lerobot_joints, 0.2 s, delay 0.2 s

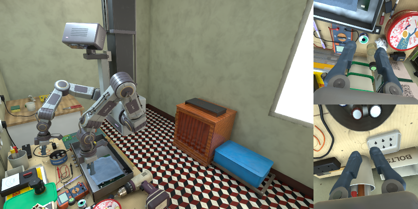R joints 113 22 46 94 50 -8 -20, 454 -173 96, 20 0 -98, -1 100 0, 15. L joints 162 19 12 136 24 -26 -6, 290 234 191, 0 0 -100, 0 100 0, 32. Torso joints 386. Base. Camera 422 857 758, -59 -72 -38, -78 62 4
{"right_j1.pos": 113.2, "right_j2.pos": 22.4, "right_j3.pos": 46.4, "right_j4.pos": 94.2, "right_j5.pos": 50.2, "right_j6.pos": -8.1, "right_j7.pos": -20.1, "right_grip.pos": 20, "left_j1.pos": 161.6, "left_j2.pos": 19.2, "left_j3.pos": 11.5, "left_j4.pos": 136.1, "left_j5.pos": 24.5, "left_j6.pos": -26.4, "left_j7.pos": -6.0, "left_grip.pos": 44, "t1.pos": 386.2, "forward.pos": 0.0, "left.pos": 0.0, "turn_left.pos": 0.0}

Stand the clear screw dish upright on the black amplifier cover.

{"right_j1.pos": 102.7, "right_j2.pos": 15.3, "right_j3.pos": 42.7, "right_j4.pos": 74.2, "right_j5.pos": 43.5, "right_j6.pos": -12.1, "right_j7.pos": -27.9, "right_grip.pos": 20, "left_j1.pos": 161.6, "left_j2.pos": 19.2, "left_j3.pos": 11.5, "left_j4.pos": 136.1, "left_j5.pos": 24.4, "left_j6.pos": -26.4, "left_j7.pos": -6.0, "left_grip.pos": 44, "t1.pos": 386.2, "forward.pos": -0.3, "left.pos": 0.2, "turn_left.pos": 0.0}
